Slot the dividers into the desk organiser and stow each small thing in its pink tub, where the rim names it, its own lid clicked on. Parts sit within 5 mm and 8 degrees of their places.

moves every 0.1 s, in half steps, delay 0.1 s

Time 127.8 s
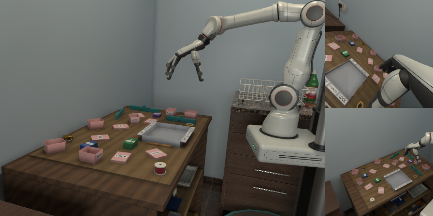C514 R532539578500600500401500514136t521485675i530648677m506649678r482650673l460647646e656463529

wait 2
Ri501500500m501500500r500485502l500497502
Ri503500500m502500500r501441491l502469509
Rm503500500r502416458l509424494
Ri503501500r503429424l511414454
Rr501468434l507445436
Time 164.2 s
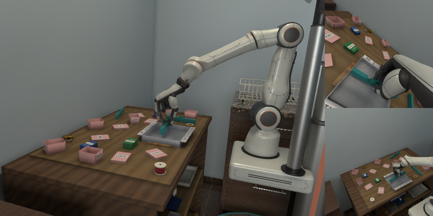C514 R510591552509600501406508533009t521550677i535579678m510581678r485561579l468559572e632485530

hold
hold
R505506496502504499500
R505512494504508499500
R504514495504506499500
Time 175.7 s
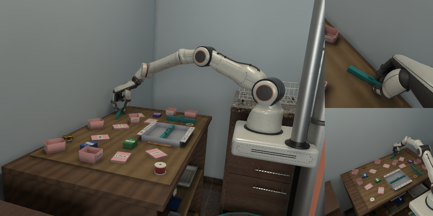C514 R441603644493600501401493508010t521551677i533583678m509583678r486557593l470555584e557512583

R502494499t502525491r500500496l501501496
R502478499m499488494r500500496l501501496
R503456498r500501496
R512432489502506499500r500501496l500501497
R523426478502514499500r500501496l500501497
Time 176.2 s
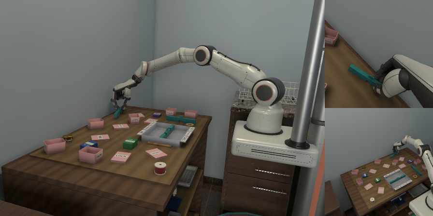C514 R441598644493600501401493508008t521553677i534582678m509582678r486557586l470557577e557510583

R537442463500522497500
R548470450499528496500r500501496l500501497
R551490445499530496500
R555496443499532496500
R556498444499532496500m499489495r499502499l500501499
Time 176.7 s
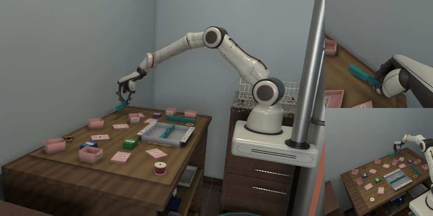C514 R451587634495600502405494530008t521553677i534582678m509582678r486559581l469558573e567487571

R549498449501528494500
R543500454501526494500
R541500458499524496500
R541500458499524496500
R544500458498526494500
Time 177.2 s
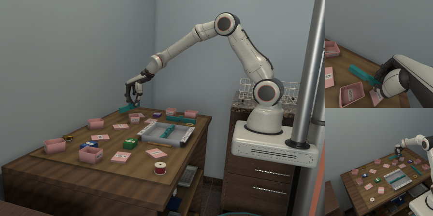C514 R464586621497600503416496554008t521553677i534582678m508582678r486560580l469559572e576474559

R546500454498528494500
R551500451498530494500
R555500447501532494500
R557500443499534496500
R558500440498536494500
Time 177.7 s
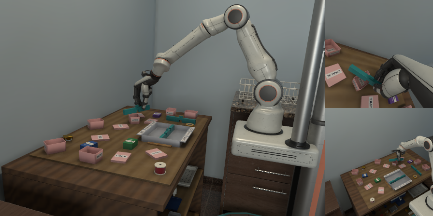C514 R477586608500600502434498575008t521553677i534582678m508582678r486560580l469559572e583466549

R562500439498538494500
R562500439496538495500
R562500439496538495500
R561500441496536495500
R561502441495536494500
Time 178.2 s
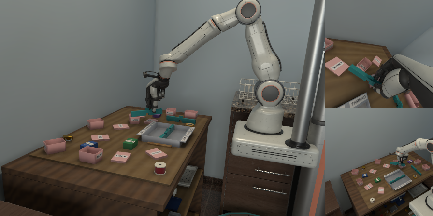C514 R494586591501600500465501594008t521553677i534582678m508582678r486560580l469559572e591462540

R562502442495538494500
R562500439495538496500
R561500441495536496500t501524491r500501499
R563500441495536496500
R563502441495536496500
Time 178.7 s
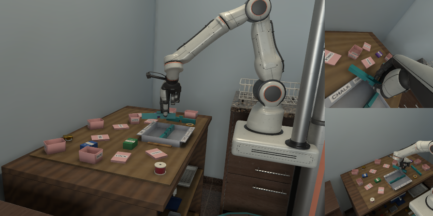C514 R510586575502600497499503600008t521553677i534582678m508582678r486561580l469559572e598459534

R561504441495536496500
R554510448495534496500
R542520462495526496500
R527522475495516496500
R512512489
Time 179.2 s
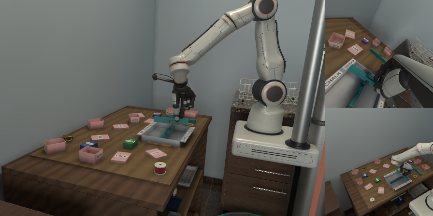C514 R525589560500600494530506595008t521553677i534582678m508582678r486561579l469559572e601458532

hold
hold
R501500502
R499502498
R492504496498498501500
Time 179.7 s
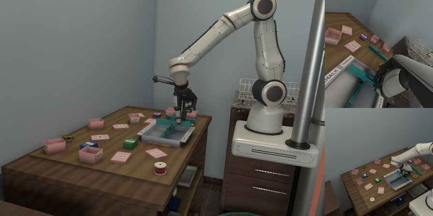C514 R526590559501600492533507594008t521553677i534582678m508582678r486561579l469559572e600459532

R488504494498498504500
R488504494
R491506494498500501500
R495510496
R497510500
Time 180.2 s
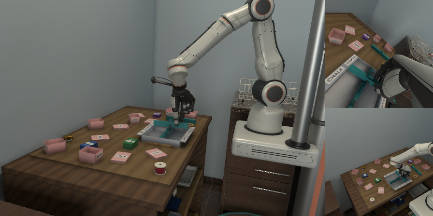C514 R523592557500600491532508594008t521553677i534582678m508582678r486561579l469559572e598459531

R496504501
R498502501500500503500
R503506500502500506500
R506510501503500508500
R506512501
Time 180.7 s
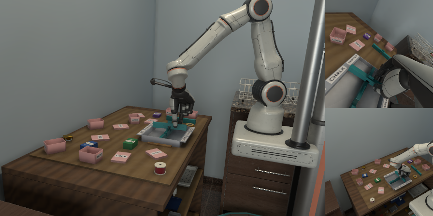C514 R522594557498600491532509594008t521553677i534582678m508582678r486561579l469559572e596460531

R504512499500500503500
R503512500
R502510503
R502506506
R504502505504500499500
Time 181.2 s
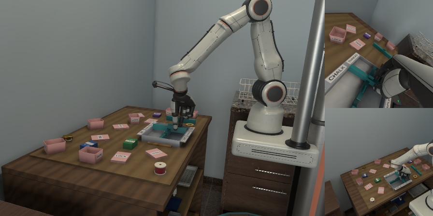C514 R522598557495600492532509594008t521553677i534582678m508582678r486561579l469559572e595460531

R502504499512500496500
R501508494516500495500
R500512493518500494500
R500512493516500495500
R500510497
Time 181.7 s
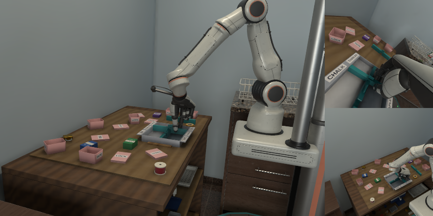C514 R523600557499600503532498595008t521553677i533582678m508582678r486561579l469559572e590462529

hold
hold
Rt500519493i498490496m500491496
R501498502t500507498i499496499m500497499
Rt500499500i500501500m500501500
R501494502t500499500i500502500
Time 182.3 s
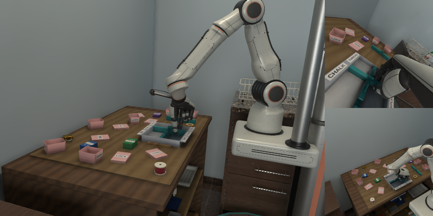C514 R523601556500600507532494595009t521552677i533582678m509582678r486561579l469559572e587463528

R503478500t500499500i500502500m500502500
R504462505t500499500i500502500m500502500
R511450525t500495500i500505500m500505500r500499501l500499501
R517448550499502498500t500491500i500507500m500507500r500498506l501498505
R524464574499504498500t501493500i500505500m500505500r500498505l500498504
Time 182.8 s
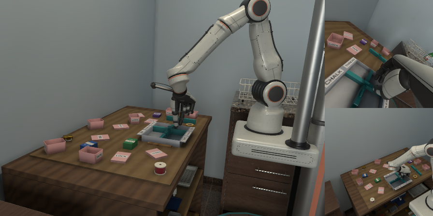C514 R524592560500600506532494595019t520547677i533587678m509587678r486560580l469559572e593461529

R529484590502504499500r500498509l501498508
R531496596502504499500l500499505
R533498600503504498500r500500505l501500504
R532500598503504498500r500500503l501500502
R531500596503504498500r500500503l501500502
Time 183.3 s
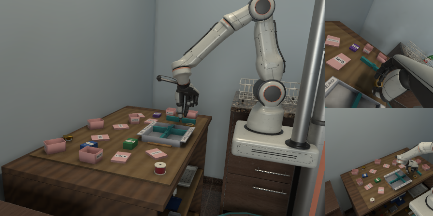C514 R531589582502600505534495594028t521542677i533591678m509591678r486558590l469557581e601458535

R531500596504504499500l500500502
R529500590504504499500r500499502l500500502
R524504574504504499500l500499502
R516506553l501499501
R508506528504502499500
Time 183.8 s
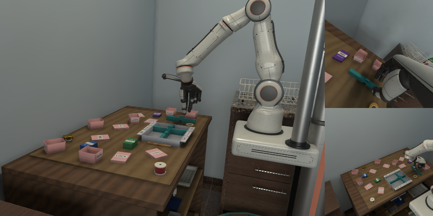C514 R540590608503600505538494592028t521542677i533591678m509591678r486557594l469556584e601459540

hold
hold
hold
R502500499500500500500
hold
R503510500
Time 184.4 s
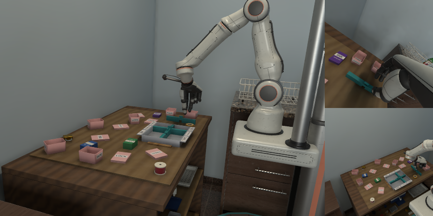C514 R540590611503600506538493592028t521542677i533591678m509591678r486557594l470556584e600459542

R508528497
R508542497
R503546498
R502536499
R502524499
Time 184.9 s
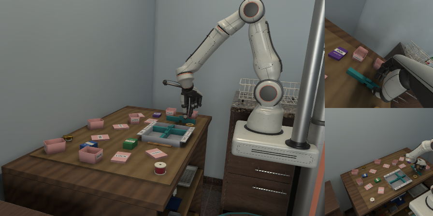C514 R541597610504600506538493592028t521542677i533591678m509591678r486557594l470556584e595461544

R503512500
hold
hold
hold
Rt500506500i500495500m500495500
hold
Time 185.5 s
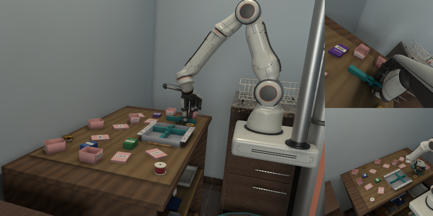C514 R541602610503600506538493592028t521542677i533591678m509591678r486557594l470556584e593462545

Rt500506500i500495500m500495500
Rt500505500i500495500m500495500
Rt500505500i500495500m500495500
Rt500505500i500495500m500495500
Rt500501500i500499500m500499500
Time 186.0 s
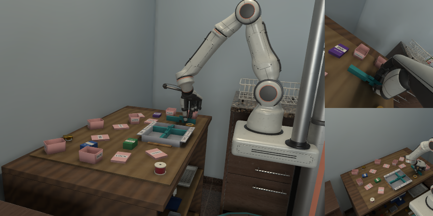C514 R541602610503600506538493592012t522550677i533583678m509583678r486557594l470556584e593462545

Rt501510496i499496498m500496497r500500498l500500499
Rt502520493i498492497m500492496r500500496l500500496
Rt502526490i498488495m499488494r500500496l501501496
R502488499r500500496l501501496
R502470499r500500496l501501496
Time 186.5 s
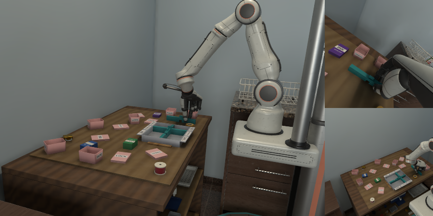C514 R541602610503600506538493592009t522552676i533582678m509582678r486557590l470556581e593462545

R500450493r500500496
R497434485r500501496l500501497
R489438461497500500500r500501496l500501497
R479460431494498499500
R472480411493496500500r499501497l500501497
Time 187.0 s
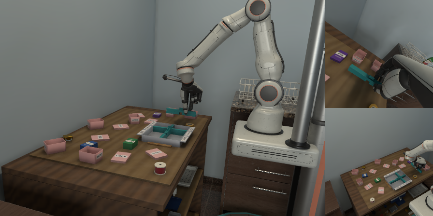C514 R540589606503600506538493592008t522552676i534582678m508582677r486557584l470558576e602458540

R470494405493498500500
R470500405491498502500r499502498l500501498
R470500405491496502500
R470500405490496500500
R471500402490496500500r500502498
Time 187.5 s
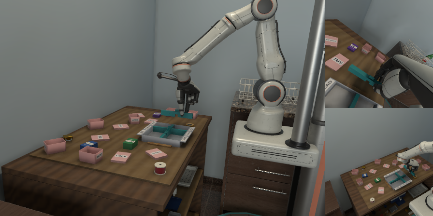C514 R532586583502600502536497593008t522552676i534582678m508582677r486559581l469559573e603458535

R469500404490496500500
R469500404488496501500
R471502407488498501500
R473504408490498500500
R475510422491496502500
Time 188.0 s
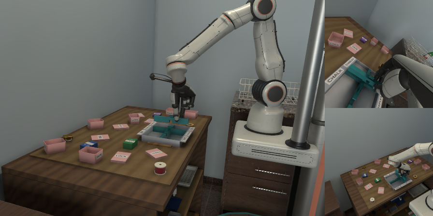C514 R523586553502600495533504594008t522552676i534582678m508582677r486561579l469559572e599459530

R483520443
R492520469
R498512487496500501500
hold
hold
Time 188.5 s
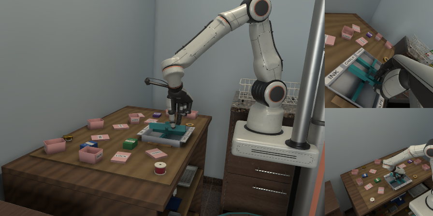C514 R518590540502600492531506595008t522552676i534582678m508582677r486561579l469559572e593461527

R501498502
hold
hold
R500500503
hold
hold
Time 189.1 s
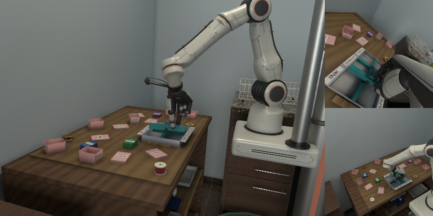C514 R518590540502600491531508595008t522552676i534582678m508582677r486561579l469559572e593461527

hold
R497506500501502502500
R490514497
R492516496501502502500
R497514500
R498508501500500500500
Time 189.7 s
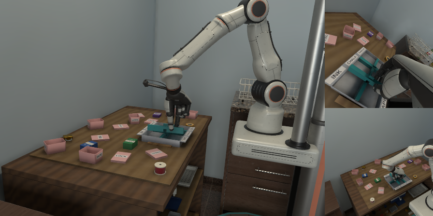C514 R516593539501600492533507594008t522552676i534582678m508582677r486561579l469559572e590462526

R498502501
R501504502501500504500
R503508500503500508500
R506510501502500506500
R504512502501500504500
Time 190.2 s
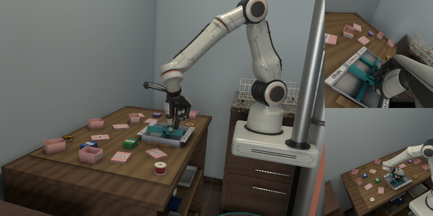C514 R516595539499600493533507594008t521552676i534581678m508582677r486561579l469559572e589462526

R504512502
R503512500
R504508502
R505504506502500499500
R502502503508500497500
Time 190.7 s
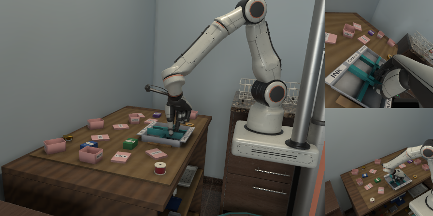C514 R516599539497600494532507594008t521552676i534581678m508582677r486561579l469559572e588463525

R500506497515500497500
R498512494519500496500
R498512494518500494500
R500508497509500496500
R501506502
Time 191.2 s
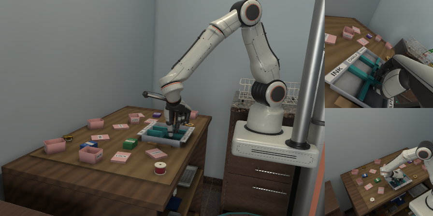C514 R516601539500600505532495595008t521552676i534581677m508582677r486561579l469559572e581466521

R501504502500500500500
hold
hold
R502502503t502517494i498491497m500491496
R502500503t501506498i499497499m500497499
R503498500t500499500i500501500m500501500
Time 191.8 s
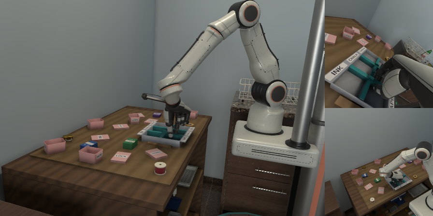C514 R516601539502600508532492594008t521552676i534581677m508582677r486561579l469559572e580467520

R503494500i500502500
R501478502t500499500i500502500m500502500
R497458500500498500500t500498500i500502500m500502500
R476446491498488501500t500494500i500505500m500506500r500499502l500499502
R450448482498478501500t500488500i500511500m500511500r500496504
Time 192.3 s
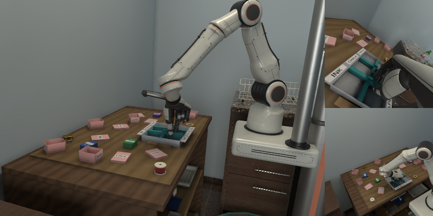C514 R516597539502600508532492595014t521549676i533584678m508585678r486561579l469559572e583465521

R429466475500470500500t500484500i500516500m500515500r500497509l501497507
R420486469497464500500t500485500i500515500m500514500r500499506l501498505
R416496467497462500500r500500504l501497505
R415498468497462502500r500500503l501498504
R414500467497462502500
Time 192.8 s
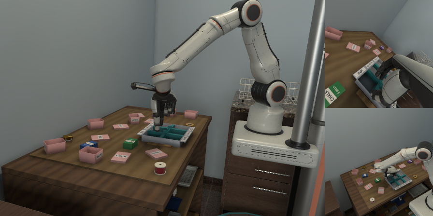C514 R497589531501600506503494600051t521531676i533603678m509603678r486558588l469556579e581467519

R414498467497462502500r500500503
R415498468497462502500r500500503l500501502
R415498468497460502500r500500503
R415498468497460502500l500501502
R412498468497462502500
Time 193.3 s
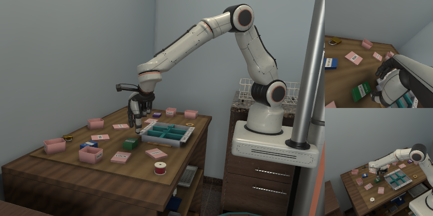C514 R472589522500600504468496595054t521529676i533604678m508604678r486557592l470555583e573472516

R412498468495462504500r500500501
R414498467495462504500
R414496467497462502500
R414496467497462502500
R415498468497462502500
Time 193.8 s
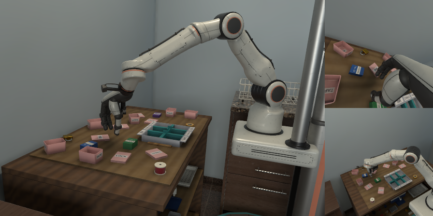C514 R448589513501600502436499577054t521529676i533604678m508604678r486557594l470555584e563480515

R419498470497464502500
R432502475497470502500
R453504483497478502500
R476504491498488504500
R493500498
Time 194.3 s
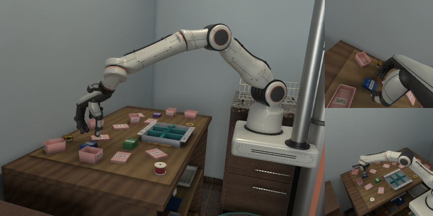C514 R428590505503600501416502555054t521529676i533604678m508604678r486557594l470555584e553491515

hold
R501496502
R501500502
R502514506
R502528509
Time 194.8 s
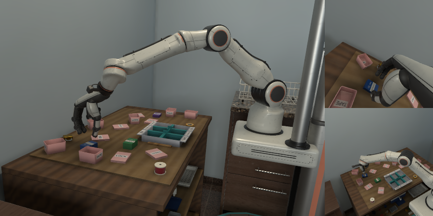C514 R427590505501600501415500553054t521529676i533604678m508604678r486557594l470555584e553491515

R502540509498498501500
R502544503
R503538500
R503524500
R501514502
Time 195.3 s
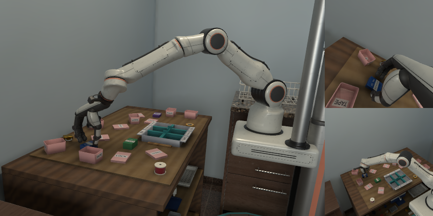C514 R427600506501600500415501553054t521529676i533604678m508604678r486557594l470555584e551494515

R501510502
R503504500
hold
hold
hold
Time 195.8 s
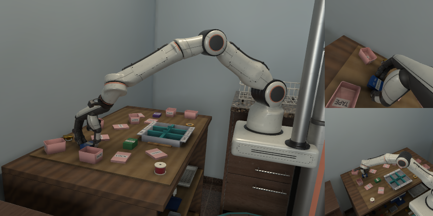C514 R427604506500600500415500553054t521529676i533604678m508604678r486557594l470555584e550495515

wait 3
R504498502
hold
hold
R501496502
hold
Rt500505500i500496500m500496500
hold
Rm500496500
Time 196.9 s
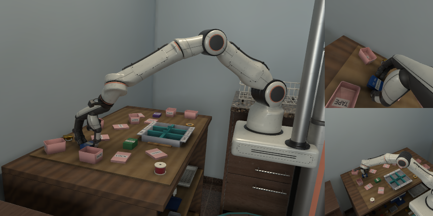C514 R427604506500600500415500553052t521530676i533603678m508603678r486557594l470555584e550495515

Rt500504500i500496500m500496500
Rm500496500
Rt500503500i500496500m501496500
Rt500504500i500496500m501496500
Rm500496500
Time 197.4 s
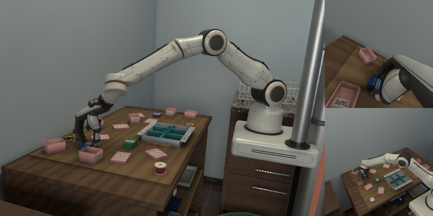C514 R427604506500600500415500553039t521536677i533597678m509596678r486557594l470555584e550495515

Rt500500499i500501500m499500500
Rt500504499i500499500m500499499r500500498l501500499
R504488502r500500496l501501496
R504468502r500500496
R502444509500502500500m500497499r500500496l501501496
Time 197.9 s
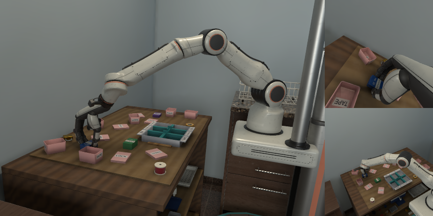C514 R427602506500600500415500553037t521537676i534596678m509596678r486557591l470556582e550495515

R498426521500506500500t500504499i500498499r500500496l500501497
R495434548500510500500r500500496l500501497
R489456580500516500500r500501497l500501497
R485482601500520500500
R485494608500522500500r499502498
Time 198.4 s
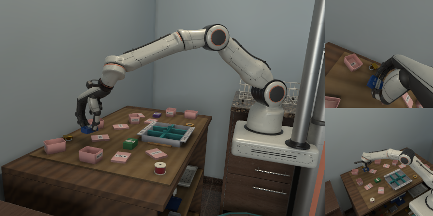C514 R425588519500600500421500561037t521537676i534595678m509595677r486558586l470557577e553490519

R485496605500522500500
R484496606500522500500
R485498605500522500500
R485498608501522502500
R485496605503522500500
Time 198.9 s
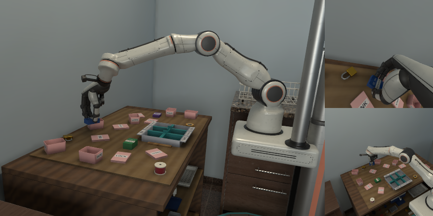C514 R421588546501600499434501575037t521537676i534595678m509595677r486559584l470558576e547496529

R486496602503522500500
R486498592501518502500
R490498574501514502500
R495498551501510502500
R499498523
